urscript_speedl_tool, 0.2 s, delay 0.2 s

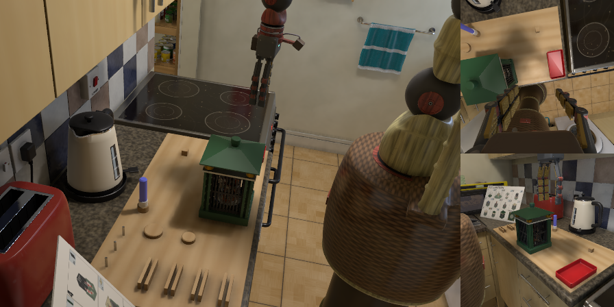R 148 527 1161, 0 100 2, 30 -2 95, 85. Camera 1738, 6 54 84, 99 -11 0

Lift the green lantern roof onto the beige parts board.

speedl(in_tool([0.026, -0.243, 0.023, 0.00, 0.01, -0.13]), a=5)
rq_move(170)
